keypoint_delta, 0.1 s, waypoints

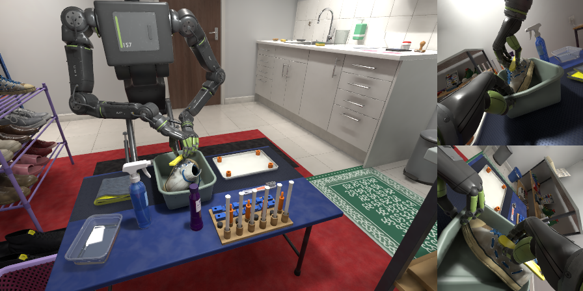R -160 480 819, 9 96 -26, 99 -6 9, 16, tips 16 33 124, 19 65 125, 4 62 125, -12 59 120, -28 60 110. L -165 536 937, -7 82 -57, -37 51 78, 0, tips 15 -41 123, 22 -54 125, 4 -58 125, -13 -61 121, -27 -76 109. Base. Camera 631, 0 47 88, 100 0 0

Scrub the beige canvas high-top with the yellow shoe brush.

R500518547518500501489501499t503540479i500472488m501490495r501496498 L499499500504499498501504505t504478490i499513494m500509495r501503499l499503500 B501500500
